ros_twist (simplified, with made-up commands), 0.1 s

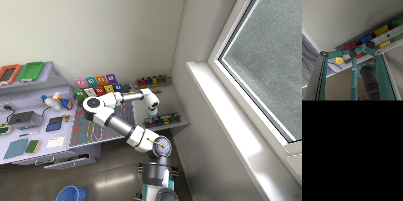R 120 -501 65, 0 0 -100, -77 64 0, 21, tips 0 -16 199, 19 4 199, -10 13 198. Base. Head -84 56. Camera 82 -78 997, 6 -55 -83, -99 -11 0

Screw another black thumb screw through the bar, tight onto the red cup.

twist: {linear: {x: 0.000, y: 0.000, z: 0.000}, angular: {x: 0.00, y: 0.00, z: 0.00}}
gripper: {position: 0.023}
thumb: {thumb_x: 0.000, thumb_y: 0.000, thumb_z: 0.000}
index: {index_x: 0.017, index_y: -0.003, index_z: 0.001}
middle: {middle_x: 0.000, middle_y: 0.000, middle_z: 0.000}
cmd_vel: {linear: {x: 0.000, y: 0.000}, angular: {z: 0.00}}
head: {pan: 0.00, tilt: 0.00}
